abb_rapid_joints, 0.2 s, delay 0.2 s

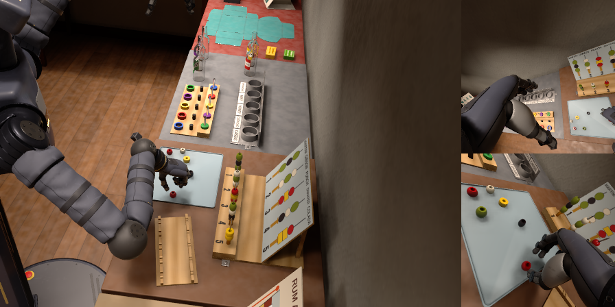R joints 47 38 -73 119 23 -79 64, 471 -81 918, 0 0 -100, 98 21 0, 31, tips 15 24 124, 24 70 125, 6 70 125, -10 40 66, -21 39 60. L joints 139 21 -88 80 100 -98 60, 491 55 1453, 0 0 -100, -100 0 0, 96, tips 15 12 123, 21 -106 124, 4 -106 125, -13 -107 122, -28 -104 102. Torso joints 773. Base. Camera 195 -1145 1977, 31 71 -64, 94 -33 9
T_ROB_R: MoveAbsJ [47.4,37.9,-73.2,119.4,22.9,-78.6,64.1], vmax, fine, tool0;
T_ROB_R: g_MoveTo 31.1;
T_ROB_R: Set_thumb [15.0,24.0,124.3];
T_ROB_R: Set_index [23.6,70.1,125.1];
T_ROB_R: Set_middle [6.4,70.1,124.8];
T_ROB_R: Set_ring [-9.7,40.0,66.0];
T_ROB_R: Set_little [-21.5,39.1,59.5];
T_ROB_L: MoveAbsJ [138.7,21.1,-88.3,80.4,99.9,-97.7,60.1], vmax, fine, tool0;
T_ROB_L: g_MoveTo 96.0;
T_ROB_L: Set_thumb [15.0,12.0,123.1];
T_ROB_L: Set_index [21.1,-105.7,124.2];
T_ROB_L: Set_middle [4.0,-106.2,125.3];
T_ROB_L: Set_ring [-12.5,-106.9,121.5];
T_ROB_L: Set_little [-28.1,-104.4,102.2];
Set_torso [773.0];
Set_base [0.0,0.0,0.0];

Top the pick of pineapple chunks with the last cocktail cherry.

T_ROB_R: MoveAbsJ [46.5,37.6,-73.6,118.5,22.0,-77.6,64.2], vmax, fine, tool0;
T_ROB_R: g_MoveTo 30.9;
T_ROB_R: Set_thumb [15.2,23.5,123.9];
T_ROB_R: Set_index [23.6,70.2,125.1];
T_ROB_R: Set_middle [6.4,70.2,124.8];
T_ROB_R: Set_ring [-9.8,40.0,66.7];
T_ROB_R: Set_little [-21.2,38.9,60.2];
Set_base [-0.1,0.0,0.0];
